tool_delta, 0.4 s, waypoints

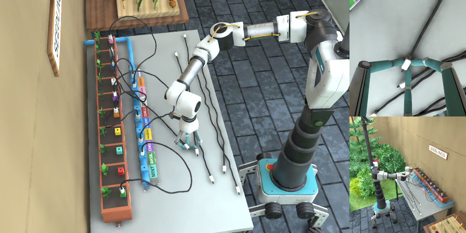R 59 1483 1010, 0 100 -1, 84 0 55, 17, tips 0 -16 199, 11 7 199, -12 8 199. Base. Camera 2294, 0 78 62, 100 0 0

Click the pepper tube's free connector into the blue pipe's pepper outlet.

R501501502503470500525t500537483i463477479m539476478 B500499500
